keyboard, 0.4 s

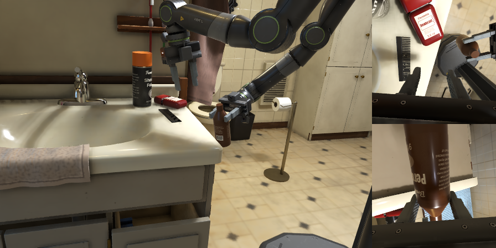R 133 302 926, -64 26 -72, 73 -7 -68, 53. L 12 182 859, 23 97 1, 89 -21 41, 48. Camera 1124, 2 34 94, 100 -6 0

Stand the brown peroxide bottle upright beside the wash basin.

R> x9 L> d85 f36 w47 i5
